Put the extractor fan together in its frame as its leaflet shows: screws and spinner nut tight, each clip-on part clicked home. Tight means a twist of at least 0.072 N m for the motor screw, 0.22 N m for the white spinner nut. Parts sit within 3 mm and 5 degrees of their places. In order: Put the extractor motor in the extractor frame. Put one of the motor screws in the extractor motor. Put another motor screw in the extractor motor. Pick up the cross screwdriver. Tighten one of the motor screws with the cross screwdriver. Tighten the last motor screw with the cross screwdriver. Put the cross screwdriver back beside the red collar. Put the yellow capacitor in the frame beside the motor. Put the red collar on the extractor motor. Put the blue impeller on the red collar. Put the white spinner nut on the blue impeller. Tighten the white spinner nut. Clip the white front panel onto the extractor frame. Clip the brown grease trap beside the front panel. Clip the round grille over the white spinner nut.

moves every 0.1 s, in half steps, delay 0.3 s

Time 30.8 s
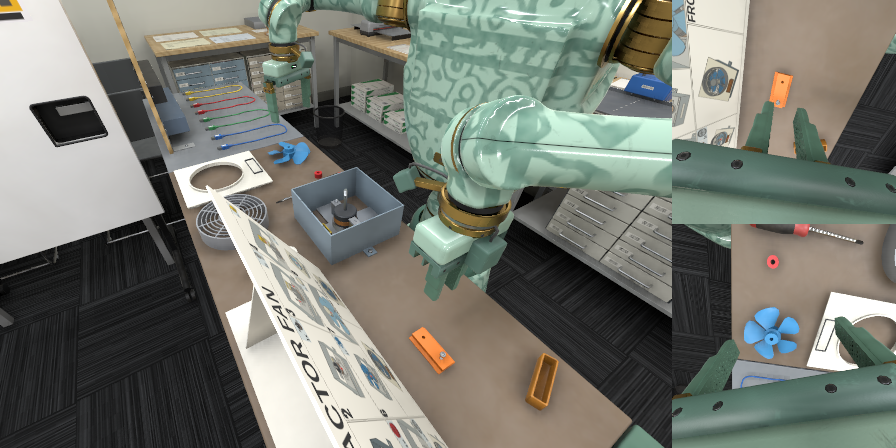C542 R471583447500600500441500419110e482525519 L536591311499600500587501550024e606531297

L502532495
L500516500
hold
hold
L502526499
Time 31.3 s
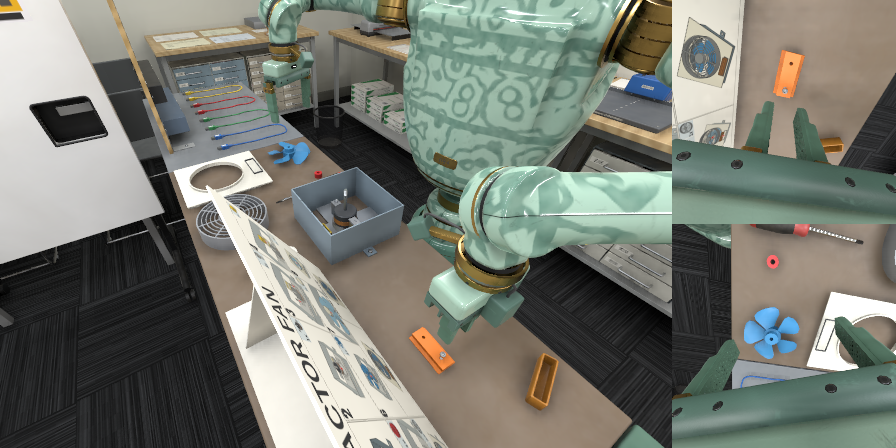C542 R471583446500600500441500419110e482525519 L539601304499600500587500550024e611535297

L503554501
L503570501
L503566501
L503554501
L501536502
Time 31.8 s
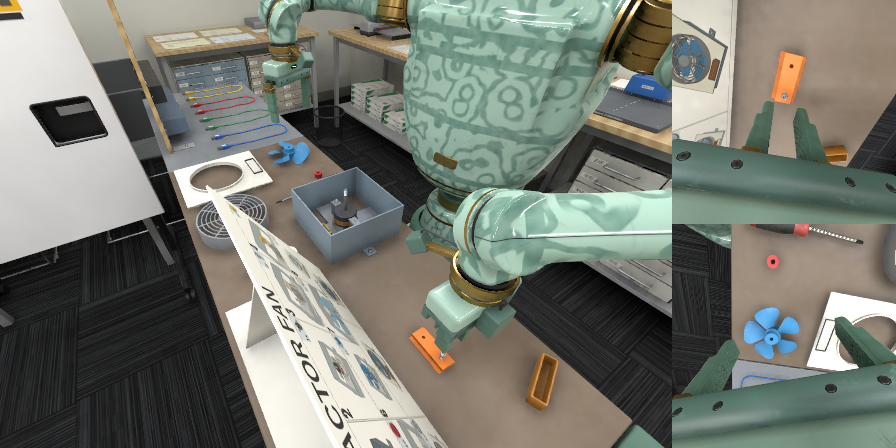C542 R471583446500600500441500419110e482525519 L539609304500600500586500550024e610538297

L500518500
hold
hold
hold
L501500502499500498495
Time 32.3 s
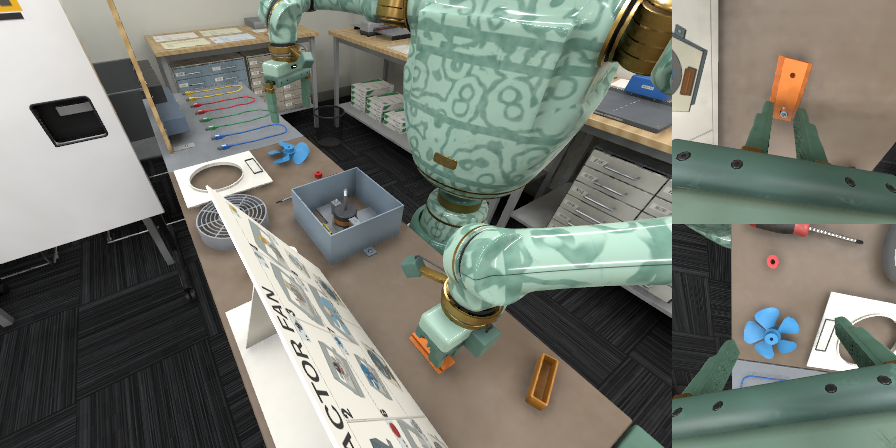C542 R471583446500600500441500419110e482525519 L539619304499600500586500550024e609544299

hold
L501498502500500500495
hold
L500498500500500500495
L500500500
L500500500500500500497
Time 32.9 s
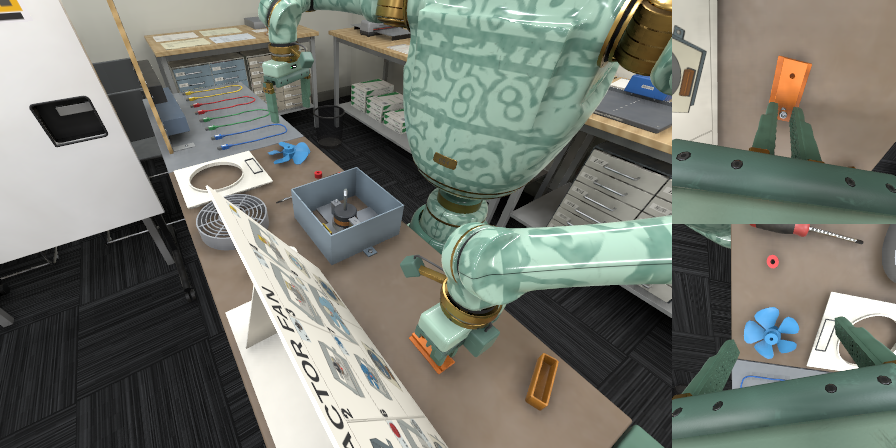C542 R471583446500600500441500419110e482525519 L539619304500600500586500550016e609544299

hold
hold
hold
L502484499500500500497
L500458500500500500505
L498424501
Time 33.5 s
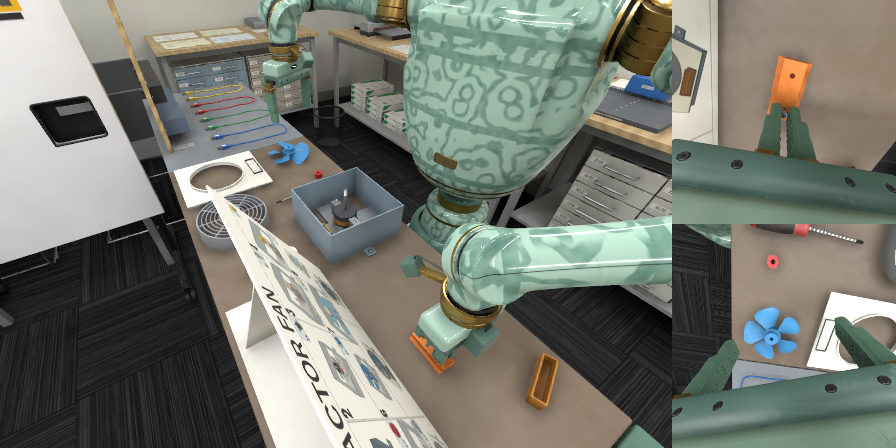C542 R471583447500600500441500419110e482525519 L539619304500600500586500550009e609544299

L499398503
L491388521
L477396550
L464424583
L455460608
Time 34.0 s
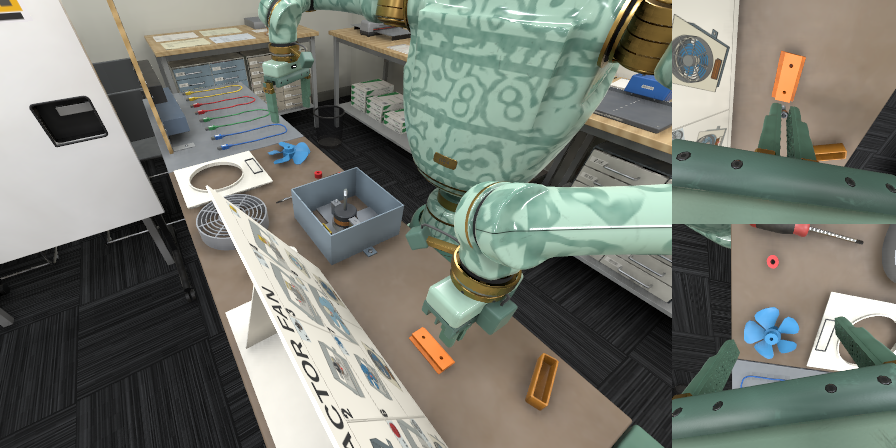C542 R471583446500600500441500419110e482525519 L539602304499600500586501550009e610537297

L448488624
L447498627501500502500e412520529
L449500626e411524536
L449500626
L449500626
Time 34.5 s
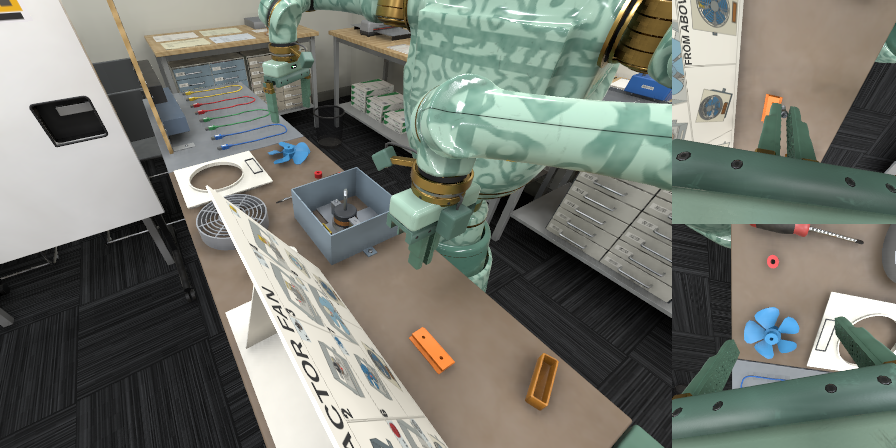C542 R471583447500600500441500419110e482525518 L529590329500600499586500550009e597531299

L447500625
L452512618
L457532608
L469552579
L481568544e481552538
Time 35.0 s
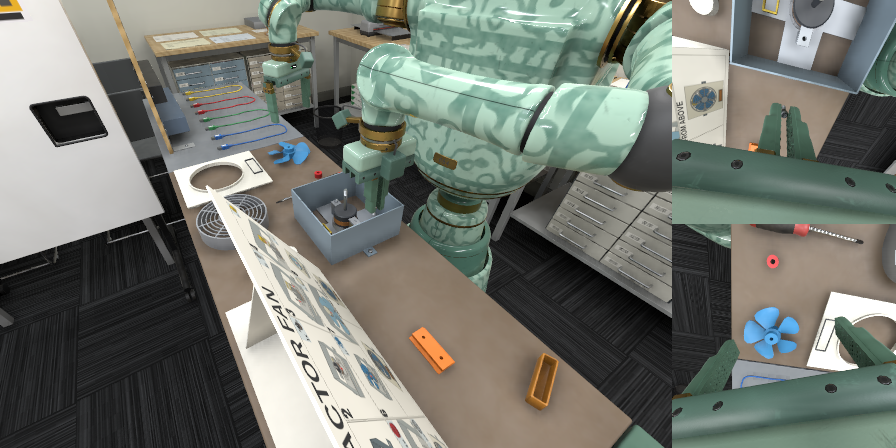C542 R471583447500600500441500419110e482525518 L516590362500600499586500550009e572534312

L493566516
L499554503
L502534499
L502514499
hold
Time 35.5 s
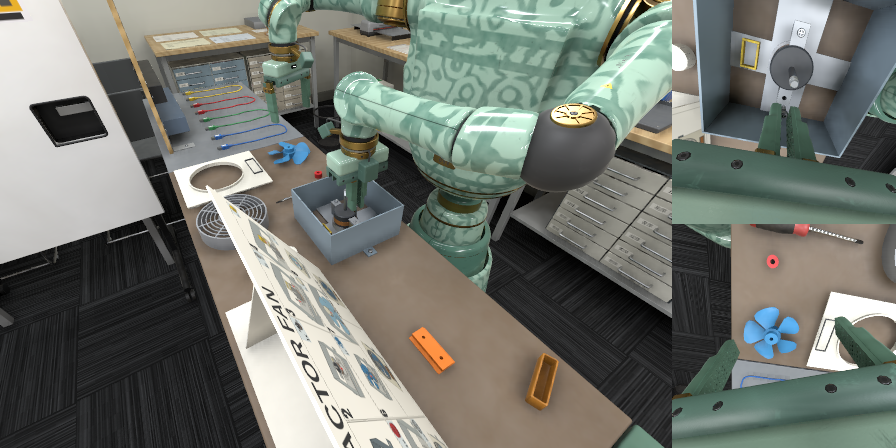C542 R471583446500600500441500419110e482525518 L510604376500600500586500550009e561544325

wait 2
L500502500
L499506498
L499508498
L502510499
L503512501
